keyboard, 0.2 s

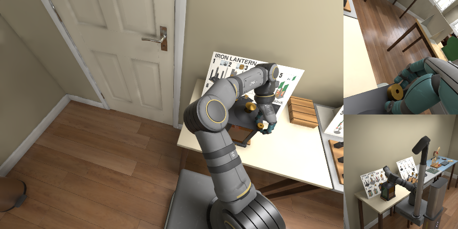R 361 552 317, 0 100 0, 28 0 -96, 33, tips 12 16 104, 20 61 105, 5 61 105. Base. Head 16 56. Camera 747, 0 83 56, 100 0 0

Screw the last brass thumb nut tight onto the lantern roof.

> d1 q5 index 0 1 0
